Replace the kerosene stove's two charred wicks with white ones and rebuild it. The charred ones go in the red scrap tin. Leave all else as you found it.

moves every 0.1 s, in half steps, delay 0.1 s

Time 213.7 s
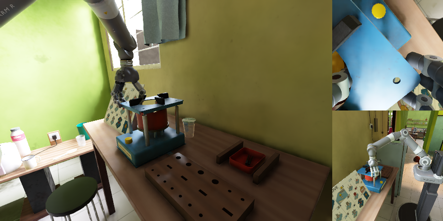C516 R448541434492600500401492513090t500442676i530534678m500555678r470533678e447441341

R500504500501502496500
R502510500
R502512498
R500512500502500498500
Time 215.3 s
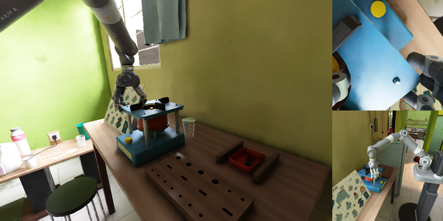C516 R449546435491600502401491513095t500439676i530536678m500557678r470535678e449443341

Rt500488500i500522500m500512500r500522500
Ri500528500m500509500r500527500
Rt500494500i500521500m500504500r500522500
Rt500501500i500509499m500497500r500510499
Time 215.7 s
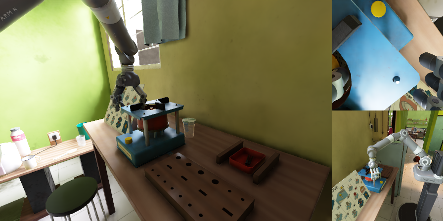C516 R449546435491600501401491513114t500430676i530558679m500567678r470556679e449442341

Rt500506500m500495500
Rt500506500
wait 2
R496494499t500496500i500505500m500504500r500505500
R494488499t500494500i500507500m500506500r500506500
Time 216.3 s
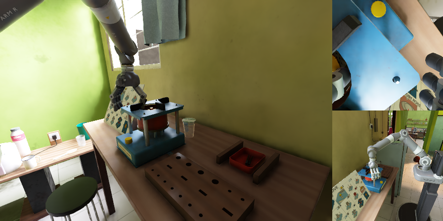C516 R449546435491600501401491513104t500435676i530562678m500562678r470562678e449442341

R494482501t500495500i500506500r500506500
R494476501
R496462501
R499450496
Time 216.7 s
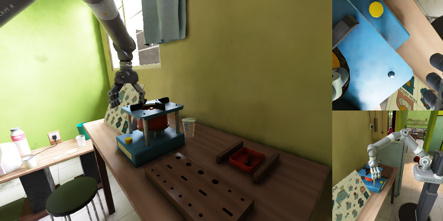C516 R447542435491600502401491513114t500430676i530568678m500568678r470568678e447441341

R499440488500506500500
R499436478500514498500t500502500i500499500r500499500
R501442467497522497500i500498500m500498500r500498500
R499450459497530497500
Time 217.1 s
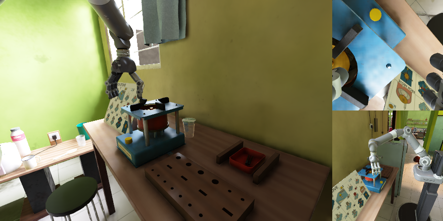C516 R447528431493600502402493521113t500431676i530568678m500568678r470568678e443434336

R499454453497532497500
R501452451497532495500
R499452451497534495500
R497454453495532497500
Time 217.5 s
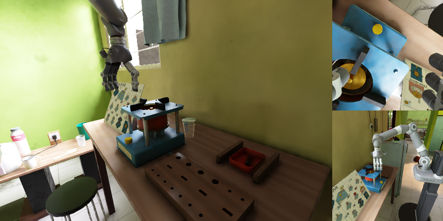C516 R447517421497600502410496544111t500432676i530566678m500566678r470566678e434425327

R499460459495526497500
R501470469497522497500
R501480479498516498500
R499488486498508500500
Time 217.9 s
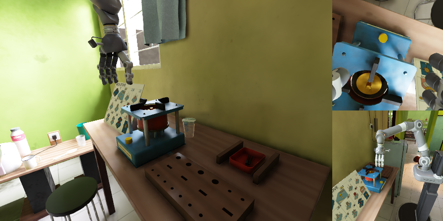C516 R447509413500600501421499561111t500432676i530566678m500566678r470566678e425418319

R501494494
hold
hold
hold
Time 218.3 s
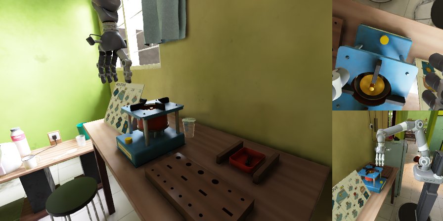C516 R447508412500600500422500563111t500432676i530566678m500566678r470566678e424417318

hold
hold
hold
hold
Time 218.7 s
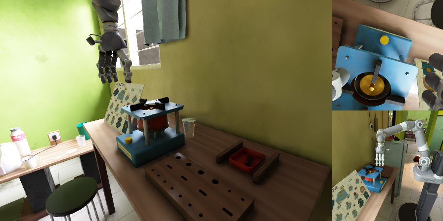C516 R447508412500600500422500563111t500432676i530566678m500566678r470566678e424417318

hold
hold
hold
hold
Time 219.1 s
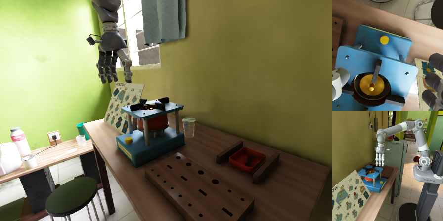C516 R447508412500600500422500563111t500432676i530566678m500566678r470566678e424417318

done
